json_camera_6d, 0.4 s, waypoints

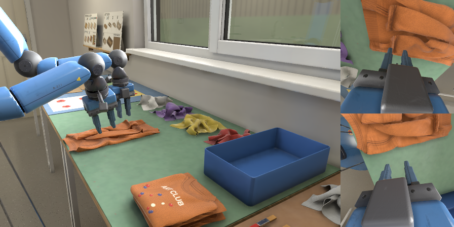R -217 42 910, 4 81 59, 84 -35 42, 39. L -192 0 1124, 5 94 35, -84 22 -49, 28. Base. Camera 1209, 0 -95 -32
{"right": {"position": [-0.217, 0.042, 0.910], "rotation": [-0.543, -0.479, 0.690, 0.839, -0.349, 0.418], "gripper": 0.039}, "left": {"position": [-0.192, 0.000, 1.124], "rotation": [0.534, 0.267, -0.802, -0.844, 0.225, -0.487], "gripper": 0.028}, "base": [0.000, 0.000, 0.000]}

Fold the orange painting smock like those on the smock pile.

{"right": {"position": [-0.277, 0.052, 0.924], "rotation": [-0.542, -0.371, 0.754, 0.839, -0.283, 0.464], "gripper": 0.039}, "left": {"position": [-0.316, 0.019, 1.066], "rotation": [0.533, 0.244, -0.810, -0.842, 0.246, -0.480], "gripper": 0.032}, "base": [0.000, 0.000, 0.000]}
